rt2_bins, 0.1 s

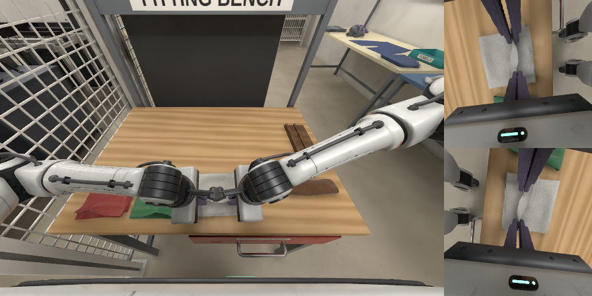R 343 -36 889, 25 19 -95, 97 4 26, 7. L 340 64 889, 26 -16 -95, -97 -3 -26, 2. Base. Head 0 49. Camera 148 0 1373, 66 0 -75, 0 -100 0

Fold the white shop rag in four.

0 128 128 128 128 128 128 176 127 128 128 128 128 128 221 128 128 128 128 128
